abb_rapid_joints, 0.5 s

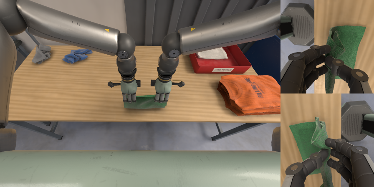R joints 110 24 -120 114 -63 13 -3, 439 -106 960, -10 0 -100, -100 1 10, 2, tips 0 -7 143, 23 5 144, 0 13 147, -23 5 145. L joints 108 16 -117 110 -63 15 1, 436 52 958, -10 0 -99, 99 -1 -10, 0, tips 0 5 142, 23 -3 144, 0 -11 147, -23 -4 144. Torso joints 781. Base. Head 0 57. Camera 125 0 1494, 54 0 -84, 0 -100 0
T_ROB_R: MoveAbsJ [109.5,24.2,-120.0,113.9,-63.4,13.2,-2.8], vmax, fine, tool0;
T_ROB_R: g_MoveTo 2.2;
T_ROB_R: Set_thumb [0.0,-7.0,142.9];
T_ROB_R: Set_index [23.0,5.1,144.3];
T_ROB_R: Set_middle [0.0,12.9,147.1];
T_ROB_R: Set_ring [-23.0,5.5,144.8];
T_ROB_L: MoveAbsJ [107.9,16.0,-117.4,109.5,-63.3,14.8,0.9], vmax, fine, tool0;
T_ROB_L: g_MoveTo 0.0;
T_ROB_L: Set_thumb [0.0,4.8,141.8];
T_ROB_L: Set_index [23.0,-3.0,144.2];
T_ROB_L: Set_middle [0.0,-10.8,146.9];
T_ROB_L: Set_ring [-23.0,-4.2,144.4];
Set_torso [781.1];
Set_base [0.0,0.0,0.0];
Set_head [0.0,57.3];

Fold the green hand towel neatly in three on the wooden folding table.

T_ROB_R: MoveAbsJ [109.0,24.1,-120.0,114.0,-63.3,13.4,-2.7], vmax, fine, tool0;
T_ROB_R: g_MoveTo 0.0;
T_ROB_R: Set_thumb [0.0,-0.5,139.3];
T_ROB_R: Set_index [23.0,3.8,143.7];
T_ROB_R: Set_middle [0.0,3.3,143.7];
T_ROB_R: Set_ring [-23.0,3.4,143.9];
T_ROB_L: MoveAbsJ [107.4,16.1,-117.5,109.7,-63.2,15.2,0.9], vmax, fine, tool0;
T_ROB_L: g_MoveTo 0.5;
T_ROB_L: Set_thumb [0.0,-0.1,139.8];
T_ROB_L: Set_index [23.0,-3.5,144.0];
T_ROB_L: Set_middle [0.0,-2.8,143.4];
T_ROB_L: Set_ring [-23.0,-2.8,143.7];
Set_base [0.0,-0.1,0.0];
